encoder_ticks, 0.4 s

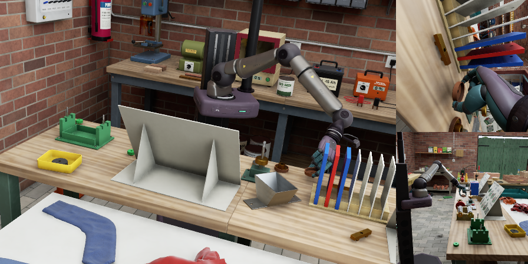R joints -43 63 -10 59 -45 63 61, 636 253 44, -11 -54 -84, 98 -20 0, 33, tips 15 13 125, 15 77 125, 6 44 66, -10 40 59, -21 40 54. Torso joints 697. Base. Camera 1991 -454 733, -91 17 -37, 15 98 9
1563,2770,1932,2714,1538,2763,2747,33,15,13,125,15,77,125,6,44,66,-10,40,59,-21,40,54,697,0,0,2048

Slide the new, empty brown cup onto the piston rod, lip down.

1618,2644,1959,2905,1547,2521,2869,18,16,25,123,16,66,124,6,45,63,-11,42,57,-21,42,50,697,0,0,2048
